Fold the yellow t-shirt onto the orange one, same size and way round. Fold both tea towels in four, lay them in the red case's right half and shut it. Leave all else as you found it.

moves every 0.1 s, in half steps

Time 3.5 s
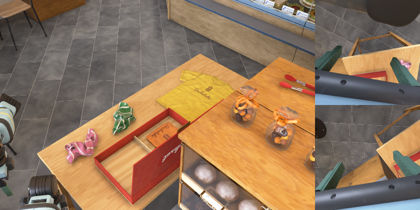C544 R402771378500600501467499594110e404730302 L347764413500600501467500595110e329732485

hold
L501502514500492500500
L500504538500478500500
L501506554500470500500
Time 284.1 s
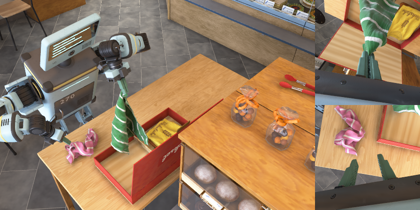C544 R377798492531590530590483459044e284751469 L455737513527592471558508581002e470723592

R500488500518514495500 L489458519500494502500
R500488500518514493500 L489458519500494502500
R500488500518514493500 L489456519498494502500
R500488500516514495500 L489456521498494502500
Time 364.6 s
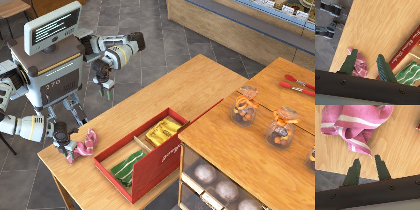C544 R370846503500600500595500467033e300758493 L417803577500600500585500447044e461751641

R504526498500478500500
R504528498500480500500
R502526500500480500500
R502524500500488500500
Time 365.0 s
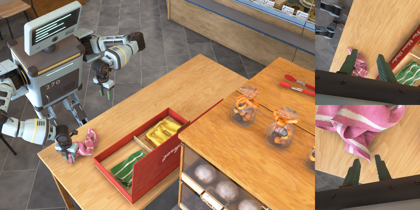C544 R371852503500600500598500482033e302762493 L417803577500600500584500447044e461751641

R502522500
R500522500
R500520500
R500518500e510502501
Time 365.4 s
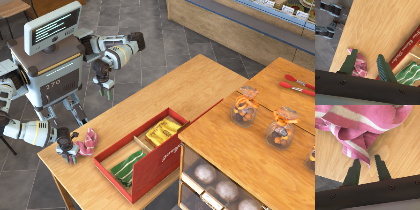C544 R371856503500600500598500482033e304765493 L417803577500600500585500447044e461751641

R500516500e508500500
R500510500e504502500
Re500502500
hold
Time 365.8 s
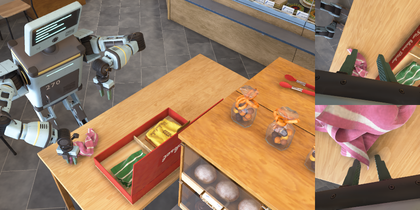C544 R371858503500600500598500482033e305765493 L417803577500600500584500447044e461752641

hold
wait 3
R500502500
hold
R500504500
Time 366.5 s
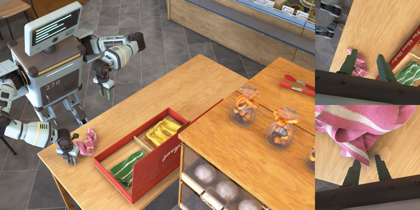C544 R371859503500600500598500482033e305765493 L417803577500600500585500447044e461752641

R500506500
hold
R500504500
R500504500
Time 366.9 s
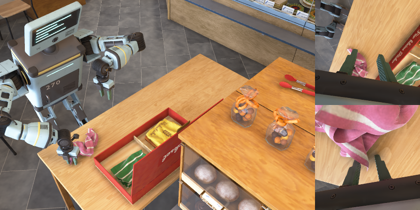C544 R371860503500600500598500482033e305766493 L417803577500600500585500447044e461752641

R500506500500500500495
hold
R498504500
hold
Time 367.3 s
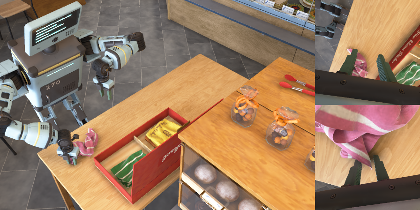C544 R371860503500600500598500482028e305766493 L417803577500600500585500447044e461752641

R500504500500500500495
hold
R500504500500500500495
hold
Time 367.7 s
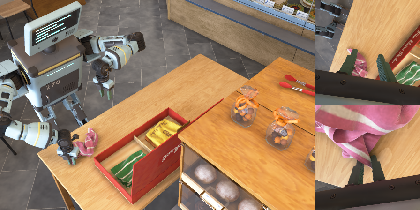C544 R371860503500600500598500482018e305766493 L417803577500600500584500447044e461752641

R500504500500500500495
hold
R500504500500500500493
R500504500500500500493
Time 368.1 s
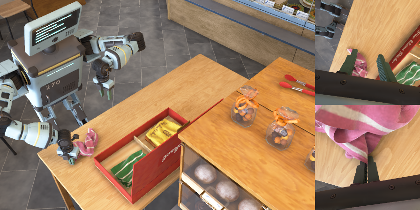C544 R371860503500600500598500482004e305766493 L417803577500600500585500447044e461752641

hold
hold
hold
R500502500
hold
R500504500500500500495
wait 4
R500500500
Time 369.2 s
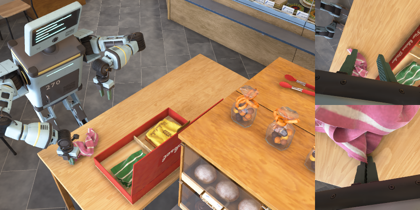C544 R371860503500600500598500482002e305766493 L417803577500600500585500447044e461752641

R500496500
R500494500
R500492500500498498500
R500490502
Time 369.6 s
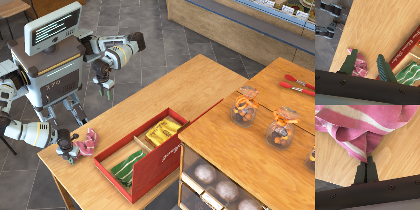C544 R371859503500600500599500483002e305766493 L417803577500600500585500447044e461752641

R500486502 L500500502
R500482502 L502500502500500502500
R502478504 L502500500498500504500
R502476506 L502500500496500504500
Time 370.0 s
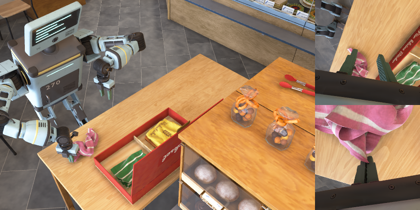C544 R371855504500600500599500483002e303764493 L417803577499600499584500446044e462752642

R500476506 L502500502496502504500
R500474504 L504500502498502504500
R502472504 L504500500498502504500
R502470506 L504500500
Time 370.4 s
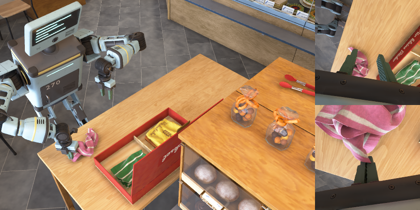C544 R371849505500600500599500483002e302761493 L418803577496600496584501445044e462753645

R504468508500502500500 L504500502496500504500
R503462512500504500500 L506498502494502506500
R505456514500506500500 L508496502490504507500
R507448514502508498500e496472504 L508494502489504509500
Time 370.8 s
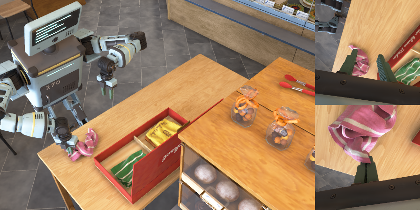C544 R372840508501600500598499479002e301757493 L419803578491599491583502444044e463755649

R505446516502508498500e492470504 L510494503489504509500
R505446516502508498500e496468506 L510496501489504509500
R505446516502508500500e498470506 L508496502489504509500
R507442516502508498500 L508494502489504509500
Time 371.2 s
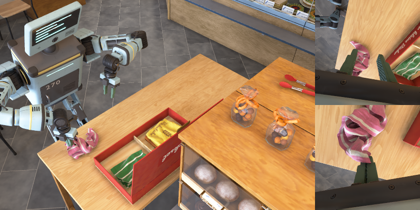C544 R373828511502600502596499474002e300750494 L421802578484597484581503441044e464757656

R507448518502508498500 L508498502489504509500
R507444516502508498500 L510492501489502509500
R507444516502508500500 L510494501489502509500
R507446516502508500500 L510494503489504509500
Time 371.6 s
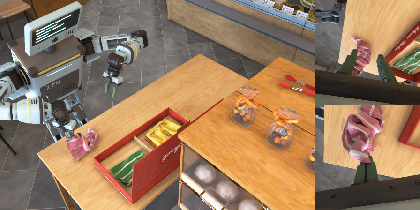C544 R374816515503600503595498468002e299745496 L423800579476594476579504439044e465760662

R507444516502508498500 L508494502489504509500
R505446516502508498500 L508494502489504509500
R505444516502508498500e497472510 L510494501489504509500
R507446518502508498500e499468512 L510494503489504509500
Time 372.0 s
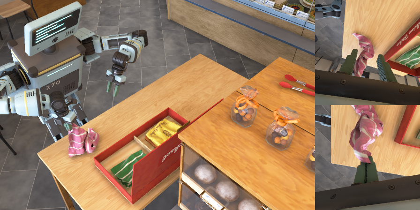C544 R376804518505600504593497462002e299740497 L425799579469590470576505436044e465763668

R507444516502508498500 L510494503487504509500
R507444516502508498500 L510494503489504509500
R507446516502508500500 L508494502489504509500
R507444514502508500500 L508494502489504509500
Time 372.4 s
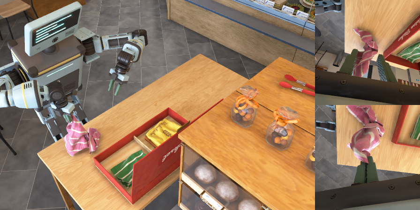C544 R377792522506600505590497457002e299734500 L427798580462585464574505433044e464765674

R505446514502508498500 L508494500489504509503
R505444514502508498500e499472514 L506494500489502509500
R505444512502510498500e499470516 L502494500489502509500
R505444510504510498500 L502494500491502510500
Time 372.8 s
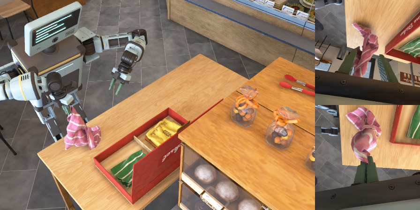C544 R378780525508600506587496451002e299728503 L428796580455579458572505431047e463767679

R505444510504510500500 L502494498492502508500
R505444510502508500500 L502492496490502507500
R505444510502508498500 L502494498490500507500
R506444508502510498500 L502494498490500507500
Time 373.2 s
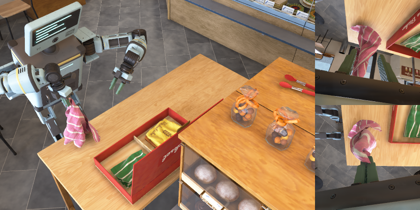C544 R379768527509599508584497445002e300724505 L428795579450573453572504430047e463769681

R506442508502510500500 L500492498490502507500
R505444510502510500500e507472520 L500494498491502510500
R505444510502510498500e505472520 L502494498491502510500
R505444510502508498500e505476518 L502492498490502507500
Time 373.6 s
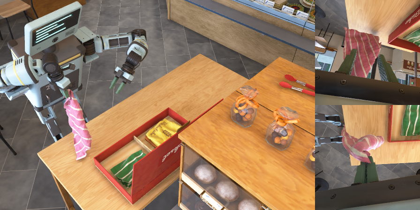C544 R380757529509599509580498440002e301719509 L429794579446567449570503429047e462770684

R505444510504508498500e509478519 L502492498490502507500
R506444508504510500500 L502494498490500507500
R506444508502510500500 L502494498492500508500
R505444510502510498500 L502492500492502508500
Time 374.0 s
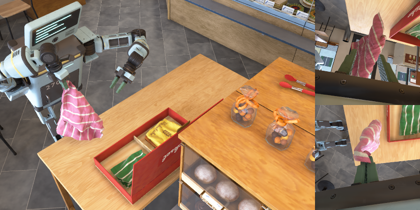C544 R381743531511599510575499434002e303714513 L429792579441559445569502428047e461772686

R505444510502510498500 L502492498489502509503
R505444510502508500500 L500494498489502509500
R505444510502508500500 L502494498490502507500
R505444510502510498500e512476529 L502494498492502508500
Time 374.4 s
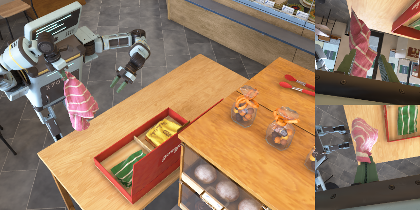C544 R382731534512599511571500429002e306710518 L430790578437551441568500427050e461773688

R506448508502510498500e512478529 L502492500492500508500
R504468504e509488519
L500498500498500502500
hold
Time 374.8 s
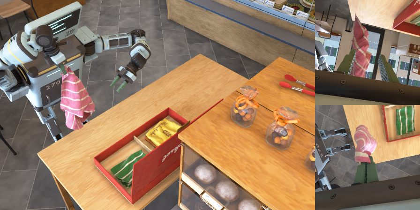C544 R383725535513598512568500427002e308707522 L430790578435547440568500427050e460774689

hold
hold
hold
hold
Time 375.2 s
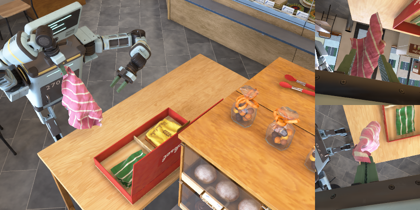C544 R383725534513598512568500427002e308707522 L430790578435547440568500427050e460774688

hold
hold
hold
hold
